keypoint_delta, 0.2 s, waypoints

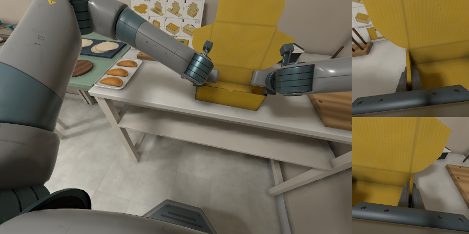R 350 358 495, 22 58 78, 96 0 -27, 9. L 117 382 552, 21 63 74, 96 -1 -27, 10. Base. Camera 410, 0 77 64, 100 0 0

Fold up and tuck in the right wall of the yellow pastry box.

R503520503505500498496500500 L498516499497490510506490508 B500500500
